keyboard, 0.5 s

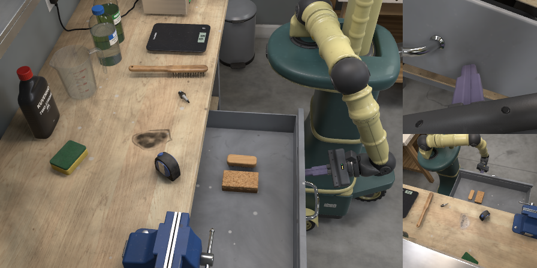R 266 1140 871, -97 22 3, -8 -48 87, 0. Camera 1895, -4 74 68, 100 5 0

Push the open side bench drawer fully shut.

> a114 w15
